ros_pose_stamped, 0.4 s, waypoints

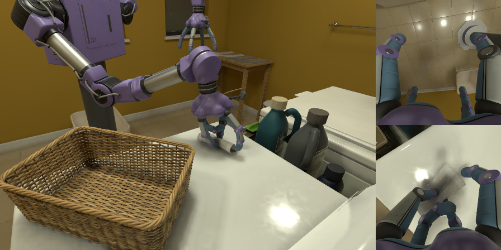R 744 -240 21, 23 -2 -97, -34 -94 -6, 3, tips 0 -10 179, 84 0 179, 0 12 179, 26 0 114. L 444 406 226, 0 0 -100, 0 -100 0, 195, tips 0 110 179, 110 0 179, 0 -110 179, -110 0 179. Camera 870 -865 427, -31 82 -48, 93 36 1
right_pose: {position: {x: 0.7441, y: -0.2402, z: 0.0210}, orientation: {x: -0.978, y: 0.175, z: -0.115, w: 0.012}}
right_gripper: {position: 0.0025}
right_thumb: {thumb_x: 0.0000, thumb_y: -0.0102, thumb_z: 0.1787}
right_index: {index_x: 0.0845, index_y: 0.0000, index_z: 0.1788}
right_middle: {middle_x: 0.0002, middle_y: 0.0119, middle_z: 0.1794}
right_ring: {ring_x: 0.0255, ring_y: 0.0000, ring_z: 0.1137}
left_pose: {position: {x: 0.4440, y: 0.4059, z: 0.2264}, orientation: {x: -1.000, y: 0.000, z: 0.000, w: 0.001}}
left_gripper: {position: 0.1954}
left_thumb: {thumb_x: 0.0000, thumb_y: 0.1098, thumb_z: 0.1788}
left_index: {index_x: 0.1099, index_y: 0.0000, index_z: 0.1788}
left_middle: {middle_x: 0.0000, middle_y: -0.1099, middle_z: 0.1788}
left_ring: {ring_x: -0.1099, ring_y: -0.0001, ring_z: 0.1788}

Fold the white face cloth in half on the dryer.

right_pose: {position: {x: 0.7438, y: -0.2408, z: 0.0193}, orientation: {x: -0.979, y: 0.171, z: -0.112, w: -0.019}}
right_gripper: {position: 0.0000}
right_thumb: {thumb_x: 0.0000, thumb_y: -0.0058, thumb_z: 0.1762}
right_index: {index_x: 0.0845, index_y: 0.0000, index_z: 0.1787}
right_middle: {middle_x: 0.0002, middle_y: 0.0049, middle_z: 0.1753}
right_ring: {ring_x: 0.0256, ring_y: 0.0000, ring_z: 0.1134}
left_pose: {position: {x: 0.4440, y: 0.4056, z: 0.2265}, orientation: {x: -1.000, y: 0.000, z: 0.000, w: 0.000}}
